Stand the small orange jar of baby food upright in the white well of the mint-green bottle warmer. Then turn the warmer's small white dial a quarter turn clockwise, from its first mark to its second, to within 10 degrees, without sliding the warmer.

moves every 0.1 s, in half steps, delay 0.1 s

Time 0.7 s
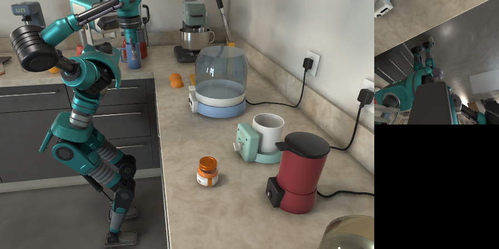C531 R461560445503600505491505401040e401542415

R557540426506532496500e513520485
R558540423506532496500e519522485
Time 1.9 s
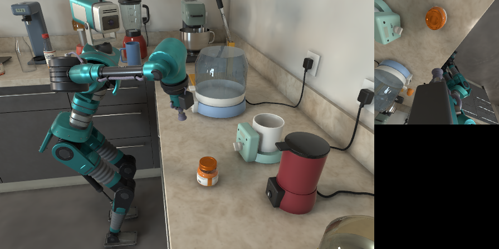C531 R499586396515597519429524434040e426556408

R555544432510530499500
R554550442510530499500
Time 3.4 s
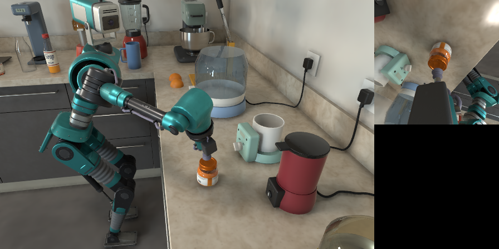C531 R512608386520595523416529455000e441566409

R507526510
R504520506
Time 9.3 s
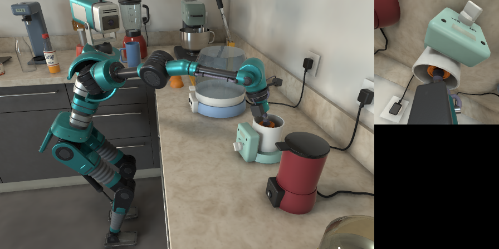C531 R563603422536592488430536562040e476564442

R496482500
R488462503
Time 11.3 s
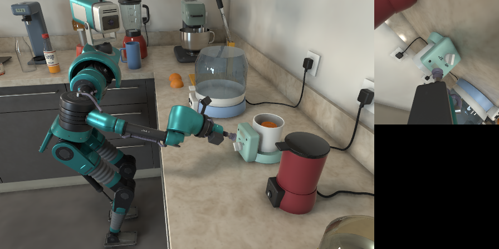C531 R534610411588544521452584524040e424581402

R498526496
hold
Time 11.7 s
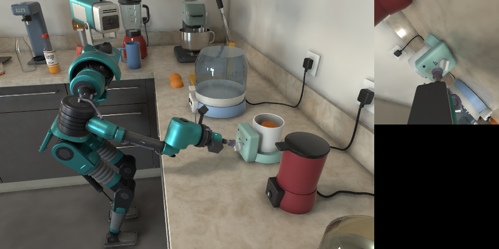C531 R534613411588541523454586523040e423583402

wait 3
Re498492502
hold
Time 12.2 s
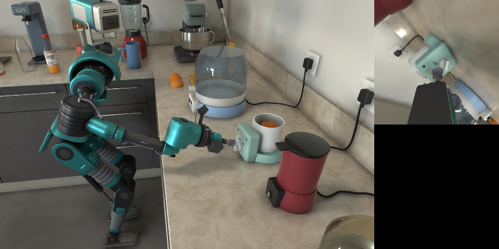C531 R534613411588541523454586523040e423582402

Re498488502
hold
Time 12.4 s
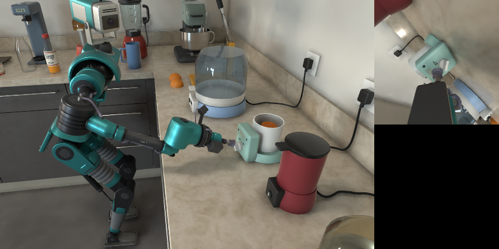C531 R534613411588541523454586523040e424581402

Re500488502
R506502502
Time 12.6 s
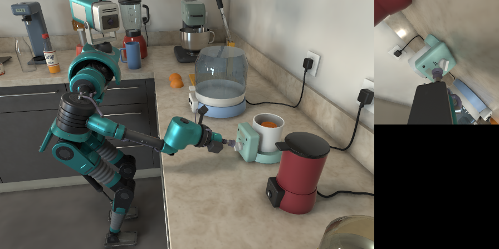C531 R534613411588541523454586523040e424580402

R527518506
R537526507500502498500
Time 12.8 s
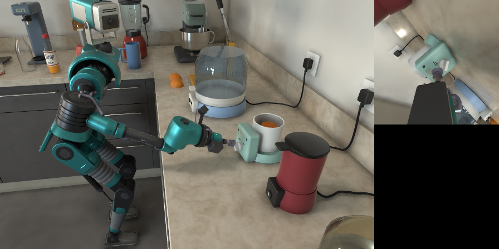C531 R535614411588541523454586523040e426582402

R522530502
R506520500
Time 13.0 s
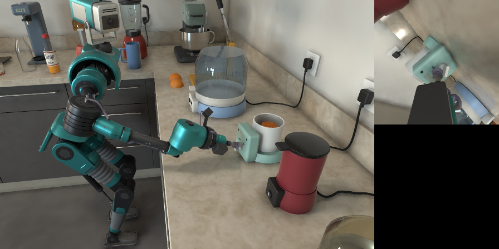C531 R539617412589541522455586524040e429585403

R500516500
R500514502
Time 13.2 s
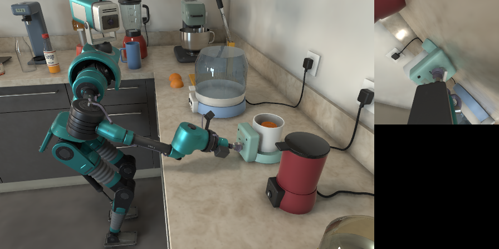C531 R539619412589540522455586524040e429586403

R500516504
R500514504
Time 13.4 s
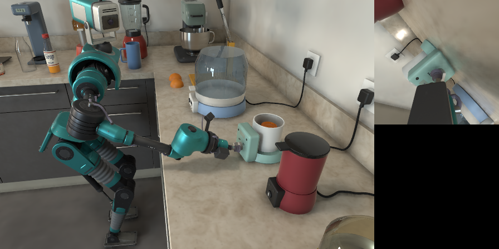C531 R539620412589540522455586524040e429586403

R498514504500500502500
R500510504
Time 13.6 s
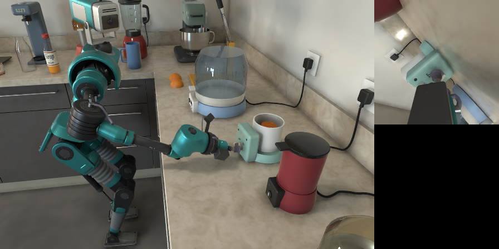C531 R539622412589541522455586524040e429587403

hold
R500494496
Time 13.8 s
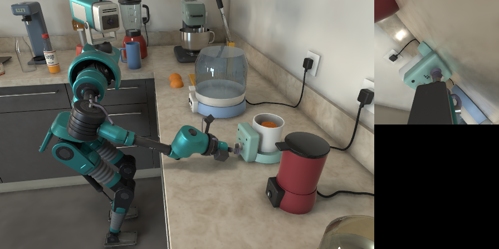C531 R539623412588541522454586524040e429587403

R501482490
R502464496500500498500
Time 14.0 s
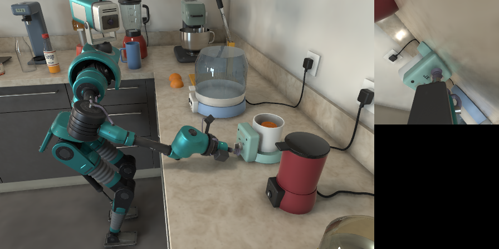C531 R539621412589541522455586524040e429587403

R502454506
R503464518e502500502
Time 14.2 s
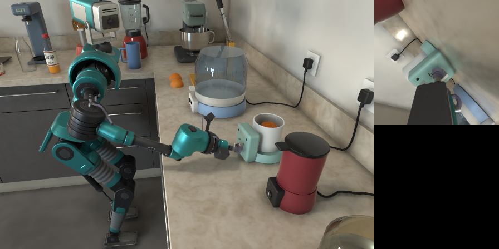C531 R540617412589540522455586524040e429585403

R502484528500500502500e502504500
R500498522e504504502
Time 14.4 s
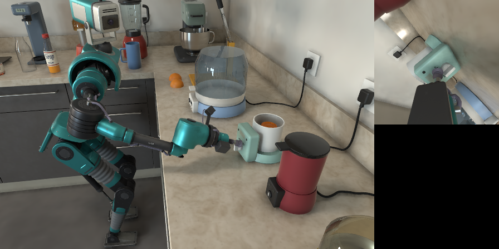C531 R540614414589540522455586524040e429586403

R501508510e502504500
R502512500e502506500
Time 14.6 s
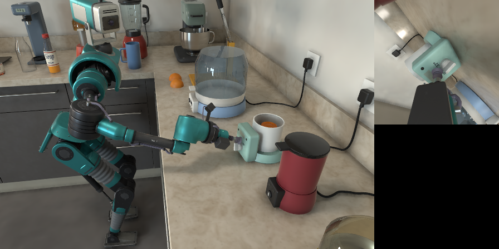C531 R540614416589541522455586524040e429586403

R502510494
R503510490
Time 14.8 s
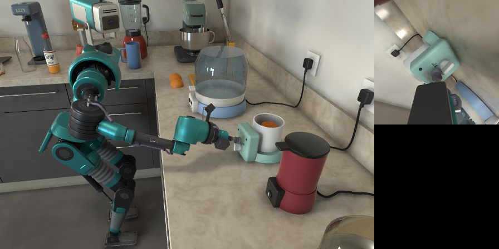C531 R540615416589541522455586524040e429586403

R503508488
R503510488
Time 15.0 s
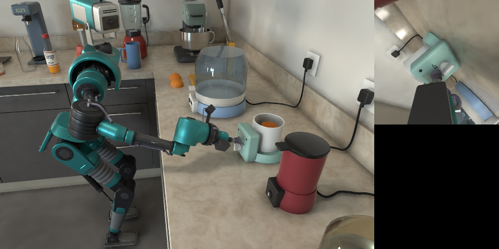C531 R540615414589540522455586524040e429587403

R505512488
R505514490
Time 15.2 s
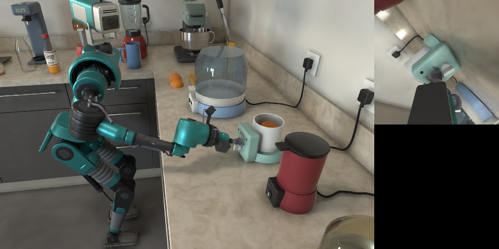C531 R540616413589540522455586524040e430587403

R503512490
R501508486
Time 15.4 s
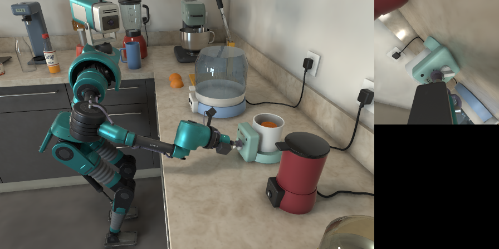C531 R541616412589540522455586524040e430588403

R495502480
R480492479
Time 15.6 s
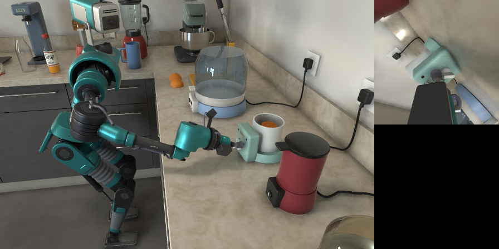C531 R541617410589541522455586524040e430587403

R463482483e465458491
R449472484e451474492
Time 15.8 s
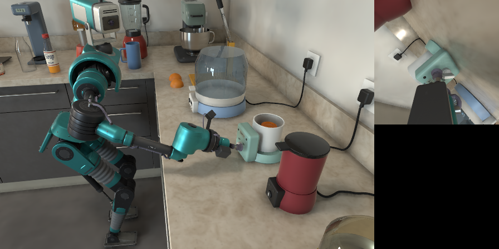C531 R538616408588541522454586524040e426583402

R443462482e441488492
R439460485
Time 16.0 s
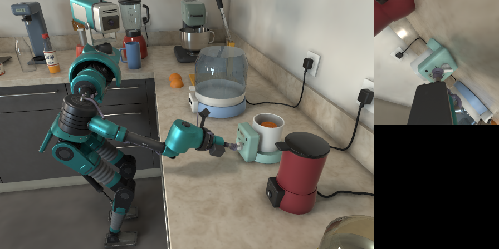C531 R532612406589540522455586524040e419581401

R441454488
R449458492
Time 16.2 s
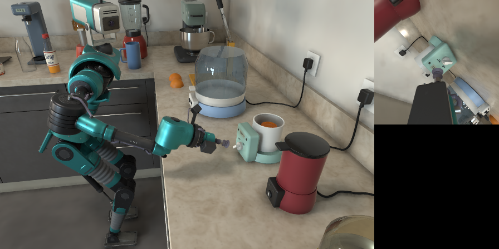C531 R525607405589540522455586524040e413578401

R461466493
R480482496
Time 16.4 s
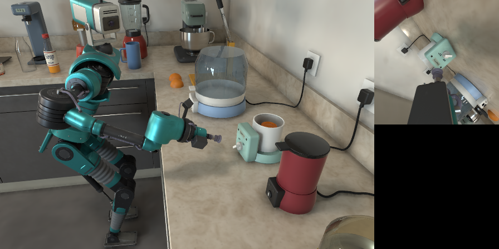C531 R520603404589541522455586524040e408575402

R494494498
hold
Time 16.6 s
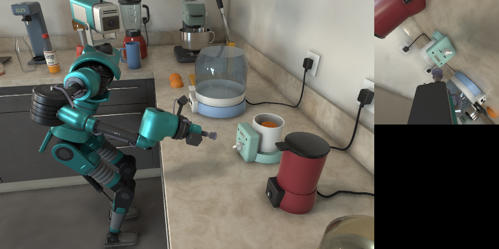C531 R518601403589541522455586524040e407574402

hold
hold
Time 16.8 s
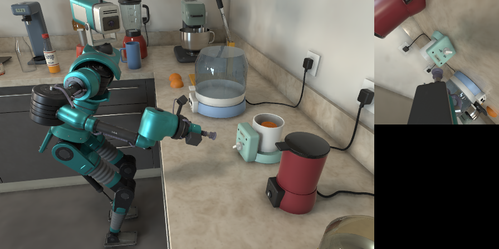C531 R518601403589541522455586524040e407574402

hold
hold
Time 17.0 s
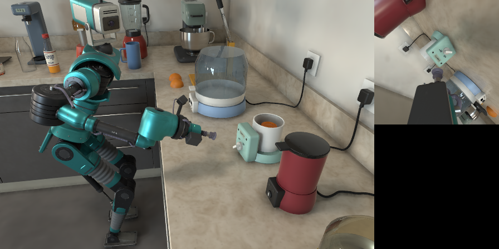C531 R518601403589541522455586524040e407574402

hold
hold
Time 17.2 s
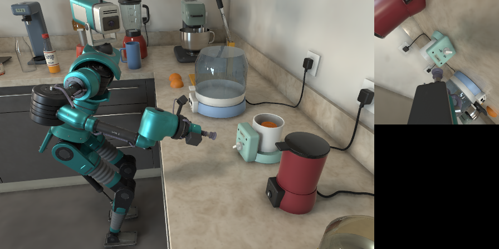C531 R518601403589541522455586524040e407574402

hold
hold
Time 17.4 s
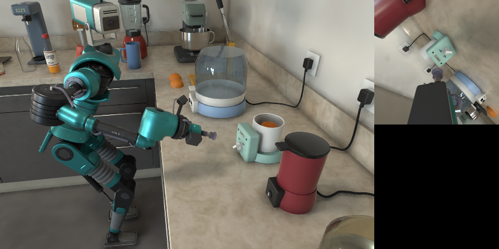C531 R518601403589541522455586524040e408574402

done
